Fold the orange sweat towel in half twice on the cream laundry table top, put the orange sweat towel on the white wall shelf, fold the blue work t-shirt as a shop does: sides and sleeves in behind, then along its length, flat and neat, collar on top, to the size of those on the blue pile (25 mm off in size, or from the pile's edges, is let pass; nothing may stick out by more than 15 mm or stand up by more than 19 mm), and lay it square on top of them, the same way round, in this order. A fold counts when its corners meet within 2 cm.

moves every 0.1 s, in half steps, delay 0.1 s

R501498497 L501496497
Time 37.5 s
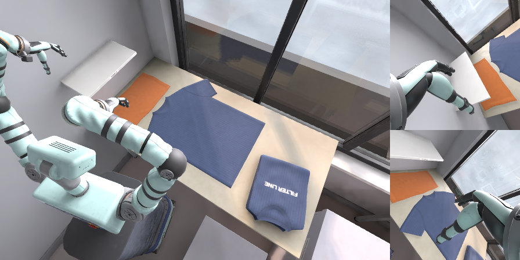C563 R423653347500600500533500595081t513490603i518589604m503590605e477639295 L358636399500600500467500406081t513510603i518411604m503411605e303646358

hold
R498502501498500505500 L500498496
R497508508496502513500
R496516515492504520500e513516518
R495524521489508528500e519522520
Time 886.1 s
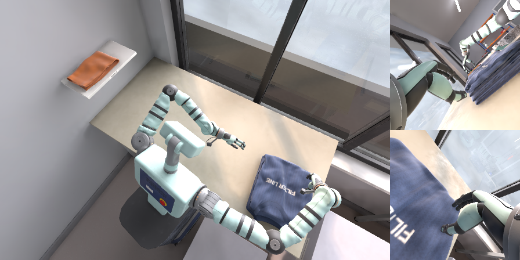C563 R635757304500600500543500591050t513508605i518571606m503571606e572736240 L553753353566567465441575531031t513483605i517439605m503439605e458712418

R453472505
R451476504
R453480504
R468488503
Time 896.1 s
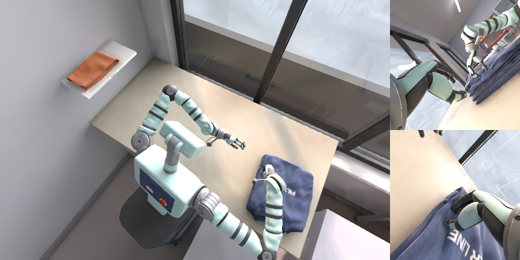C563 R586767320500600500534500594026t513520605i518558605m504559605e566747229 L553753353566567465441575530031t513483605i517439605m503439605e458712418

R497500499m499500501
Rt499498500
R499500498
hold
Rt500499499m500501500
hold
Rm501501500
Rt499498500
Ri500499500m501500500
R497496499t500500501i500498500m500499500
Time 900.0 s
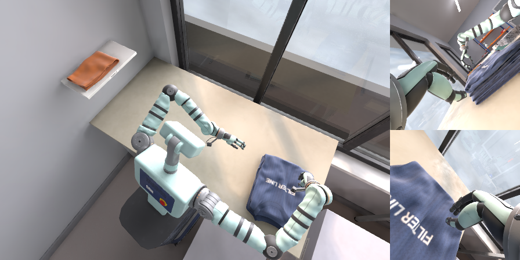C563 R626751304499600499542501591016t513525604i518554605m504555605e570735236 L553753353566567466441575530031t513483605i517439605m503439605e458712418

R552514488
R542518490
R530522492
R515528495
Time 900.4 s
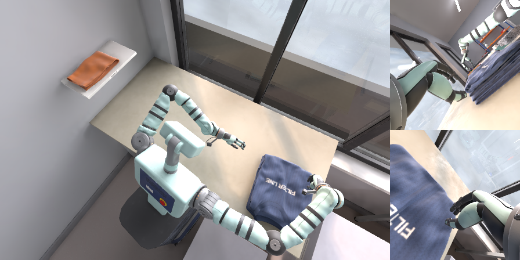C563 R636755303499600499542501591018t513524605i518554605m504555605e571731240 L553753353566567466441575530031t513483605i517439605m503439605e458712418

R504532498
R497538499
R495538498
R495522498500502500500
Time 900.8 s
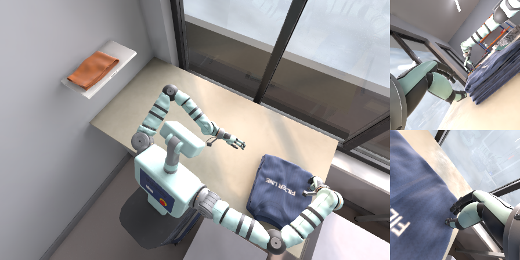C563 R639764302500600499542501591018t513524605i518554605m504555605e572734239 L553753353566567465441575531031t513483605i517439605m503439605e458712418

hold
hold
Rm499500500
R495498498
R493500499502500499500i500501500
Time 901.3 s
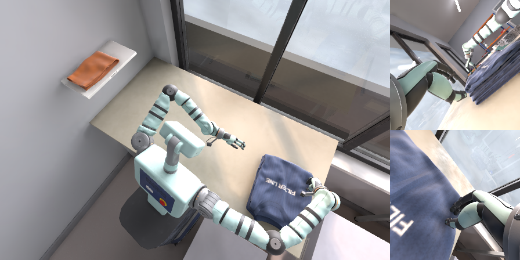C563 R639766302500600499543501590018t513524605i518554605m504555605e572734239 L553753353566567465441575530031t513483605i517439605m503439605e458712418

R492502497
hold
hold
R494498501
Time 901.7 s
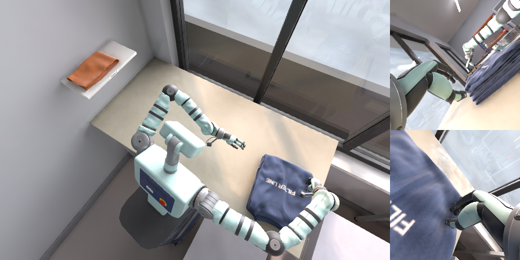C563 R638766302500600500543500590018t513524605i518555605m503555605e571735238 L553753353566567465441575531031t513483605i517439605m503439605e458712418

R494500501
R493500499m501500501
R493500499
R493500499
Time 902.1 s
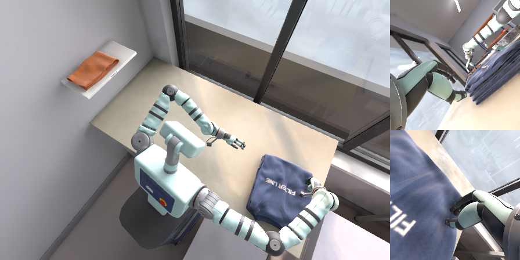C563 R638767302500600500543500590018t512524604i518554605m503555605e571736238 L553753353566567465441575531031t513483605i517439605m503439605e458712418

R493500499
hold
R495502498
Ri501501501
Rt501499500
Rm499500500
Rt502499500m499500499
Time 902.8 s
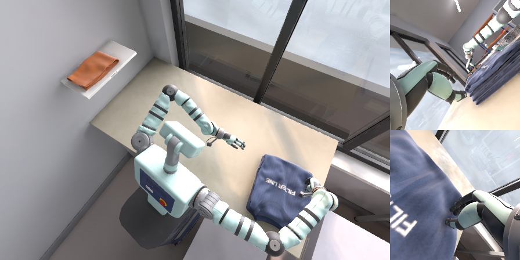C563 R638767302500600500543500590018t512524604i518554606m503554605e571736238 L553753353566567465441575530031t513483605i517439605m503439605e458712418

Ri500501500
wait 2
R495486498t502497500i500504500m500503500
R495470498498498501500t502490500i500511499m500510500
R495462498t501483500i500518499m501516500
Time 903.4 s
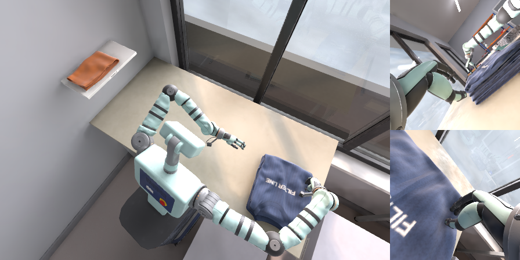C563 R638766302500600500543500590021t514522604i518556605m503556605e571736238 L553753353566567465441575531031t513483605i517439605m503439605e458712418

R494460496t499485500i500517499
R498462492t499492500i500507500m500507500
R503466487t499498500i500500501
R506468481
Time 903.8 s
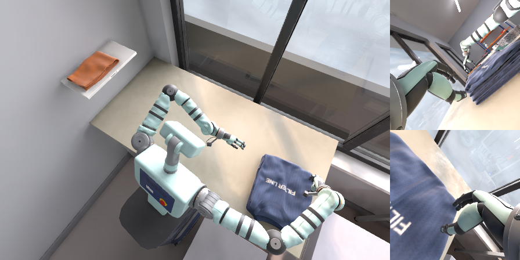C563 R638758301500600500542500591052t513507604i518573605m504570605e572732240 L553753353566567465441575531031t513483605i517439605m503439605e458712418

R510468475500500500500
R513470469
R518474464e504476516
R522478460e507486519
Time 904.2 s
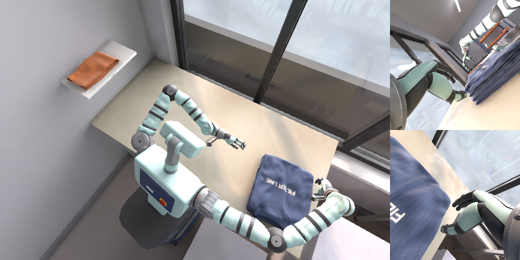C563 R642752296499600500542500591050t513508604i518571606m503570605e572727242 L553753353566567465441575531031t513483605i517439605m503439605e458712418

R523480457e512502521
R522484458e519520524
R518492464
R508496480
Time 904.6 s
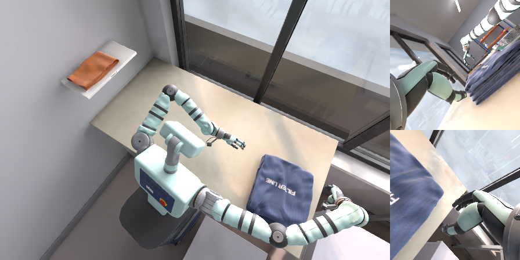C563 R649749287499600500542500591050t513508604i518571606m503570605e574727246 L553753353566567465441575531031t513483605i517439605m503439605e458712418

hold
hold
hold
hold
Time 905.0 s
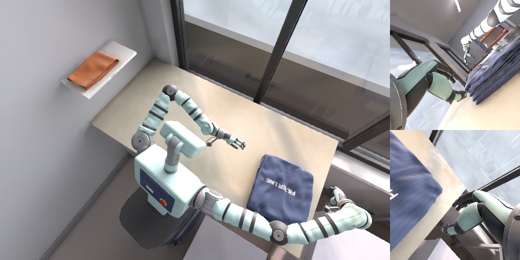C563 R650748285500600500542500591050t513508604i518571606m503570605e576728248 L553753353566567465441575531031t513483605i517439605m503439605e458712418

hold
R493498499
R491498500
hold
hold
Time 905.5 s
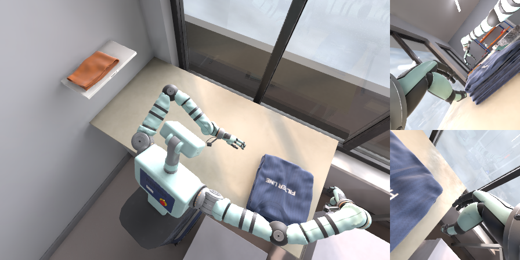C563 R650749285500600500542500591050t513508604i518571606m503570605e575728247 L553753353566567465441575531031t513483605i517439605m503439605e458712418

hold
R490506494501500502500t500501500 L505498478504504503500t500499500i500501500m500501500
R487514488502500504500t500506500i500497500m500499500e496510491 L511498454505506506500
R486518485502500504500t500503500i500498500m500498501e493516486 L514500446507508510500
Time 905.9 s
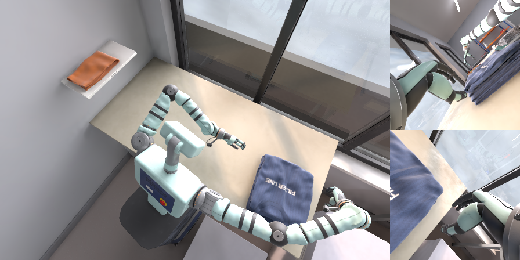C563 R649749285499600500542501591050t513508604i518571606m503570605e575728247 L554754351565568465440574532031t513483605i517439605m503439605e460711416

R486520485502500504500t500504500m500499500e496518487 L514502446508510512500
R484520486503500505500t500509499i500494499m500496500e496524488 L512504447508510512500
R483524488503500505500t499500500i500499500m500499500e499532489 L513510449508510512500
R484524490502500504500t500497500m500499500 L515512454508510512500
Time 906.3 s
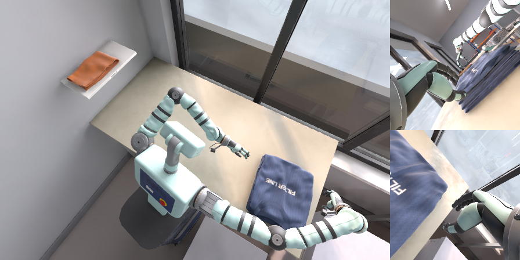C563 R647754282496600502542500591041t513514604i518567605m503568605e574731243 L557755339556575465437566540030t513482605i517440605m503440605e467706407

R487526493502500504500 L515516459508512512500
R489526496502500504500 L512518465508512512500e529510472
R490524498502500504500t500499500 L512520474508510512500e530516474
R490524498 L513522480507508510500e525524483
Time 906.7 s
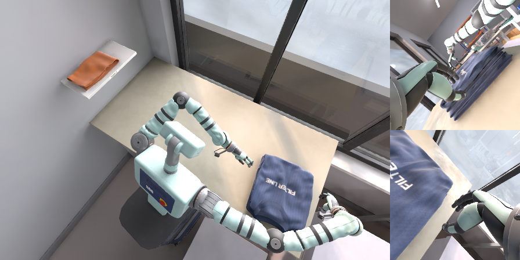C563 R646761281493600503542500591043t513511604i518568606m503567605e573737241 L561760330546582465435557550030t513482605i517440605m503440605e475706399

R491524500 L511524486505506506500
R491524500 L509532491
R491522500 L508540494
R492522502 L505542497500500500500
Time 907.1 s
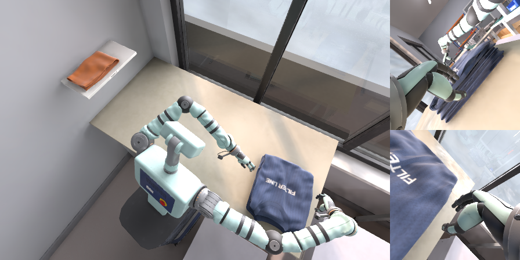C563 R645767281492600504542500591044t513511604i518568606m503567605e572740239 L564766327540586467434552555030t513482605i517440605m503440605e479710396

R494516501 L504538498
R489506501 L505520497
R484496504 L507500496
R480490505 L508492494
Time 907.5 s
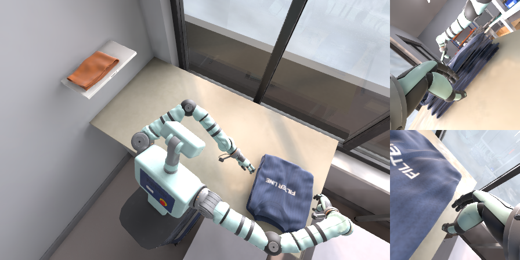C563 R644771281492600503542500591044t513511604i518568606m503567605e571743237 L566775326539586467434552555030t513482605i517440605m503440605e483717396

R480490505 L508492494
R482490504 L509490496
R484492504 L509490496
R482492504 L509492496
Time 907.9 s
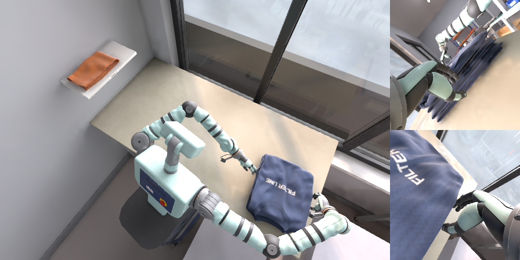C563 R641770282492600503542500591044t513511604i518568606m503567605e570744235 L568774325539586467434552555030t513482605i517440605m503440605e483718394

R482492504 L508492494
R482492504 L508490494
R482494504 L508490494
R480496505 L508492494
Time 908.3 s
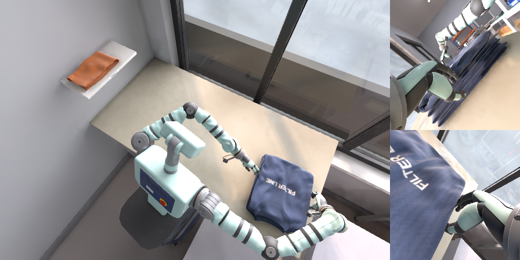C563 R638769283492600503542500591044t513511604i518568606m503567605e569744233 L571772324539586467434551555030t513482605i517440605m503440605e485719393

R482494504 L509494496
R482494504 L509496496
R483496506 L509496496
R488496504 L504496496
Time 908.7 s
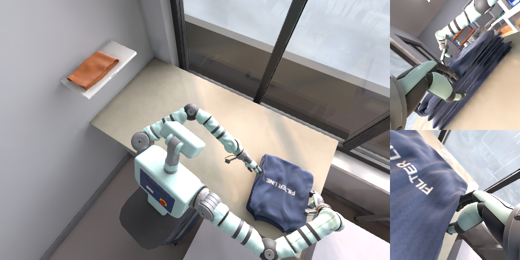C563 R635769285492600503542500591044t513511604i518568606m503567605e567746231 L574772323539586467434551555030t513482605i517440605m504440605e486721391

hold
hold
Ri500500499 Lm500499500
hold
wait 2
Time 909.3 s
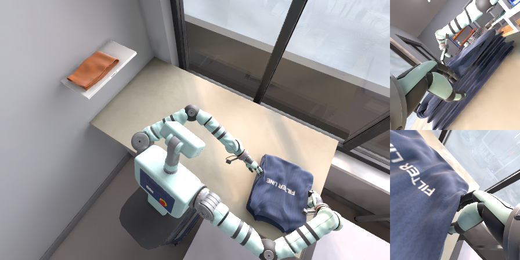C563 R634769285492600503542500591044t513511604i518567605m503567605e567746231 L575772323540586467434552555030t513482605i517440605m504439605e486721391

R498494501
hold
Ri500500501
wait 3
R504496496t500498500i501502500m500502500 L482496504t500501500i500499500m500499501
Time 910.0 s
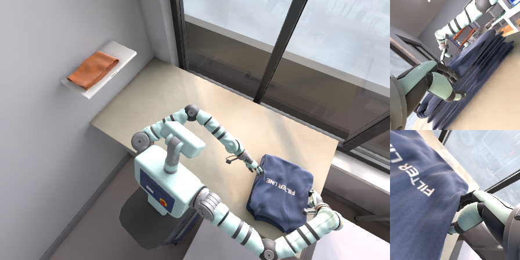C563 R634769285492600503542500591044t513511604i518567606m503567605e567746231 L575772323540586467434552555030t513482605i517440605m504439605e486721391

R512496492t500492500i501509500m500508500 L470494511
R516494492500502500500 L466492512
R518492491i500505500 L463490512500502500500
R517486489 L462482512m500501499
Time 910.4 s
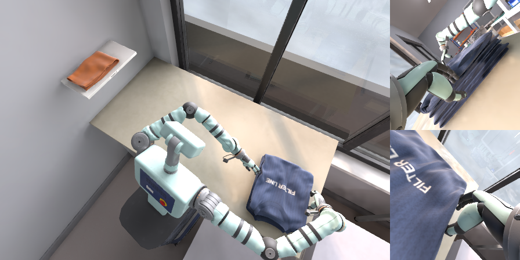C563 R637769284491600504543500590056t513505604i518574606m503574605e568744233 L570771325540586467434552555031t513483605i517439605m503438606e484717393

R517482489 L462478514
R517480489499500498500 L464476513499498498500
R514478493 L466476517497496495500
R510474497498500496500 L468476521495494494500e474484524
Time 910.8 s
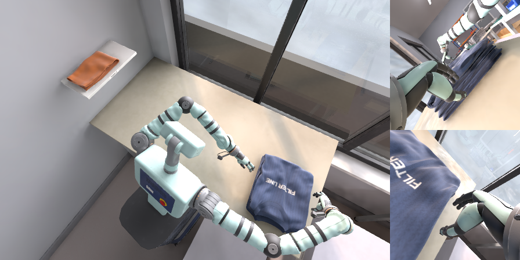C563 R642766282491600504543500590059t513503604i518576606m503575605e571740237 L562767328541585467435553555031t513483605i517439605m503439605e479710397

R508472498 L470476524494492492500e473488527
R506472499498500496500 L472476529493490490500
R504470498497500495500 L476476532492490488500
R502470499499500494500 L481478534494490487500
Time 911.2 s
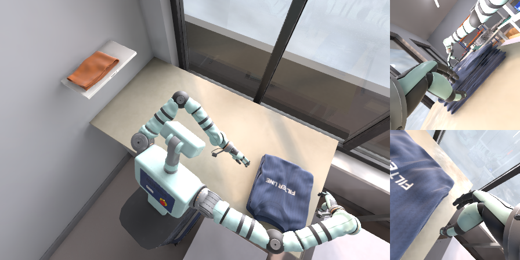C563 R646761281493600502543501590059t513503604i518576606m503575605e573736240 L556762333548581466435559548031t513483605i517439605m504439605e472705402

R503468501499500494500e510494515 L484478535495490489500
R503468501e510496520 L486480538493492490500
R502470504498500496500e509488518 L488480539493492490500
R500470504498500496500 L491482540494492492500
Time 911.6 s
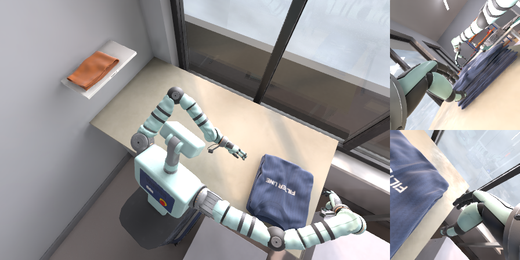C563 R648754281497600502543500590059t513503604i518576606m503575605e574734243 L553758341558574465437567540031t513483605i517439605m503439605e466704408

R499468503498500496500 L495480538494492492500
R498472501498500496500 L496484538494492492500
R497474504498500496500 L499484534496494493500
R496484502 L499490521497496495500
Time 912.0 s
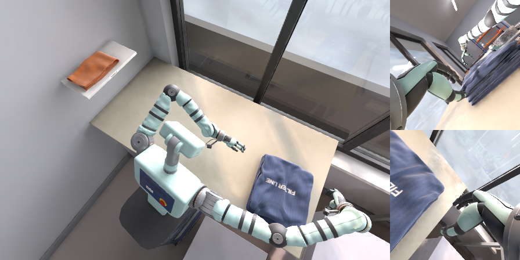C563 R649749282499600500542500591059t513503604i518576606m503575605e575730246 L553754350564569466440573533031t513483605i517439605m503439605e460707414

hold
hold
hold
hold
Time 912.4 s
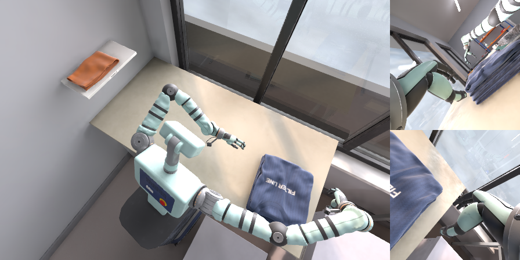C563 R649747283499600500542501591059t513503604i518576606m503575605e575729247 L553753353566567466441574531031t513483605i517439605m503439605e459708415

hold
R493496499
R491496500
hold
hold
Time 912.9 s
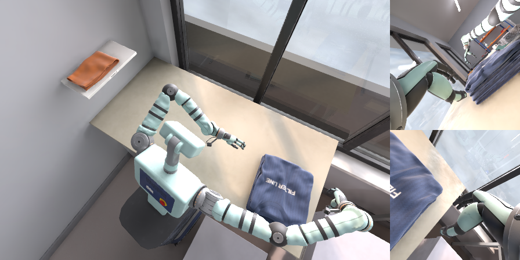C563 R649747283500600500543500591059t513503604i518576606m503575605e575729247 L553753353566567466441574531031t513483605i517439605m503439605e459708415

hold
R479500508t500506500i499496500m500495500e490508485
R462504519i499490500e485520470
R457506521t500506500m500495500
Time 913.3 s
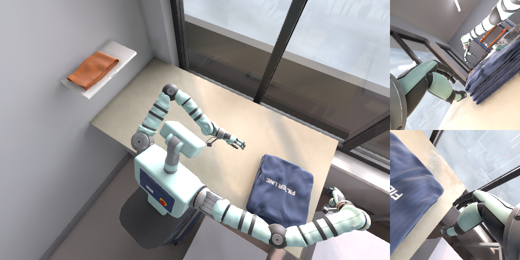C563 R647747284500600499543501590054t513506604i518573606m503573605e574730245 L553754353566567466441574531031t513483605i517439605m503439605e459708415

R456508520502500499500t500505500i500497500m500495500
R456512520t500501500i500500499m500498500
R461516520t500505500i500497499m500499500
R468520516t500501500i500498500m500498500
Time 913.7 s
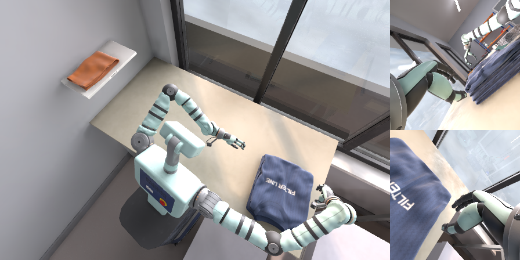C563 R638750289501600500543500590044t513511604i517567605m503568605e572737238 L553753353566567466441574531031t513483605i517439605m503439605e459708416

R473522513t500504500i500498500
R479524511t500509499i500494500m500495500
R484526508t499500500i500501500m500499500
R487532504t500497500
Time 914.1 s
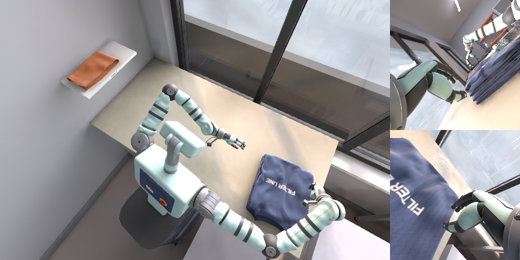C563 R634756292501600500543500590034t513517604i517562605m503565605e570744235 L553753353566567466441574531031t513483605i517439605m503439605e459708415

R488534504
R492536502t500498500
R494532501
R496516502
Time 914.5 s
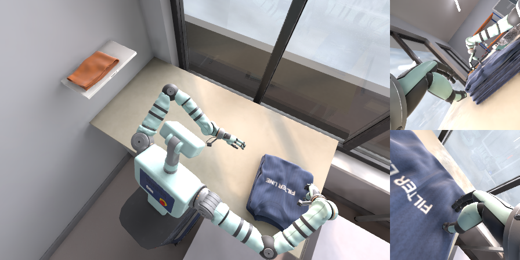C563 R632765293500600500543500590040t513513604i517566605m503566605e569750234 L553753353566567466441574531031t513483605i517439605m503439605e459708415

hold
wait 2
R497498499i501500500
R498500501
hold
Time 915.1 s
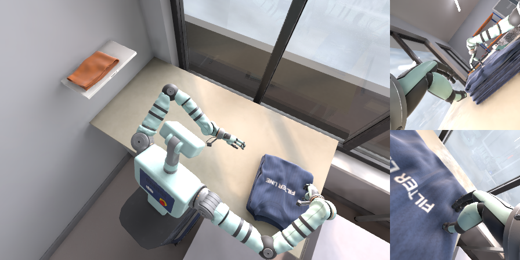C563 R632766293500600500543500590040t513513604i518566605m503565605e569751234 L553753353566567466441574531031t513483605i517439605m503439605e459708415

hold
R496500500
hold
R496500500
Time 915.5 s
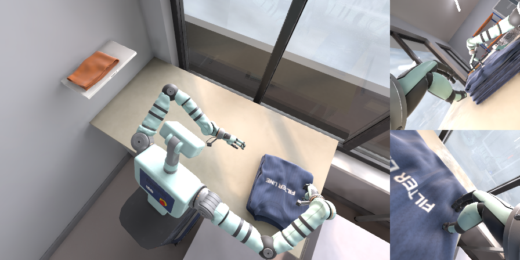C563 R632767293500600500543500590040t513513604i518565605m503565605e569751234 L553753353566567466441574531031t513483605i517439605m503439605e459708415

Ri499500501m500501501
R494500501
hold
R496500500
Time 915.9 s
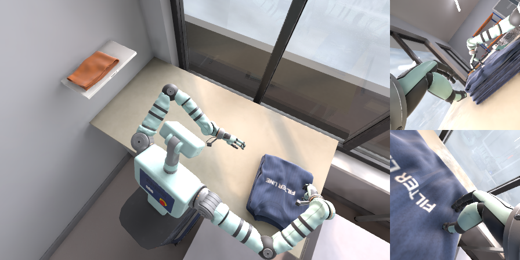C563 R632767293500600500543500590039t512513604i517565606m503565606e568752234 L553753353566567466441574531031t513483605i517439605m503439605e459708415

Ri500501500m501501500
hold
R496502500t501499501
Ri501501499
hold
Rm500501500
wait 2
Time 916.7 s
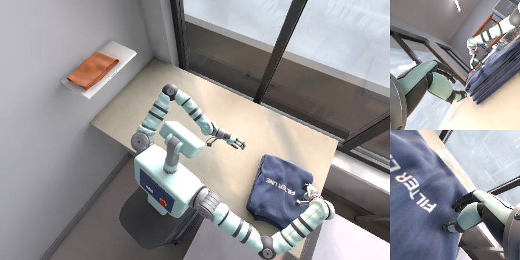C563 R632767293500600500543499590040t513513605i518566605m504566605e568752233 L553753353566567466441574531031t513483605i517439605m503439605e459708415

hold
R496482502t500505499i500497500m500497500
R496464502i500496500m500495500
R496454500i500496500
R495448498t500506499i500497500m500499500
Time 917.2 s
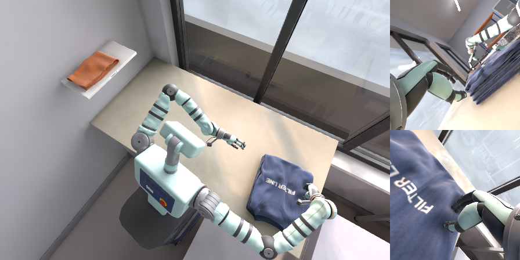C563 R632763293500600500543500590033t513517604i518563605m504562605e569750234 L553753353566567466441574531031t513483605i517439605m503439605e459708415

R490446498t501512498i500494499m500498499
R485448496t501516497i500491499m500496499
R484454495t500496501i500501501m500500501
R485460496
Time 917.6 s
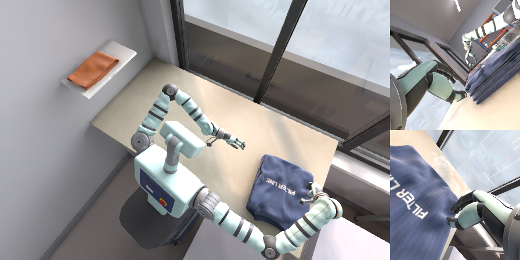C563 R630751293500600500543500590016t513528603i518556604m504559605e569742234 L553753353566567466441574531031t513483605i517439605m503439605e459708415

R487476497
R495490498
hold
hold
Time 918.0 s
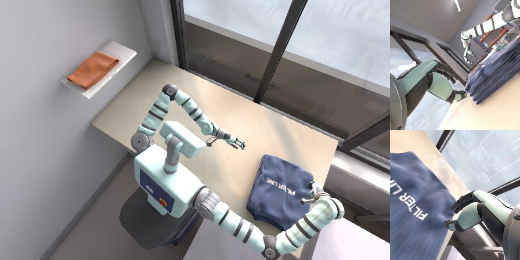C563 R629749292500600500543500590029t513519604i518560606m504561606e569741234 L553753353566567466441574531031t513483605i517439605m503439605e459708415

R496496500
hold
hold
R497496499
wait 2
R481496507500498500500t500501500i500499500m500499500
R465496515t500505499i500496499m500497499
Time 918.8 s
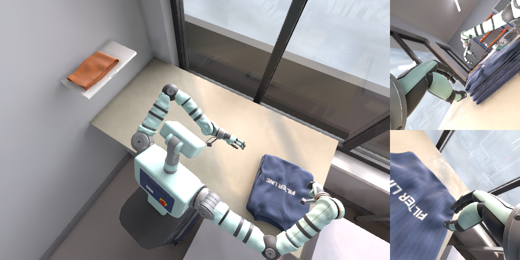C563 R629749293500600500543500590030t513518605i518560606m504561606e569741234 L553753353566567466441574531031t513483605i517439605m503439605e459708415

R456496520500498500500t500501500i500499500m500499500
R454496521500496500500m500499500
R453498521
R452498524499496503500
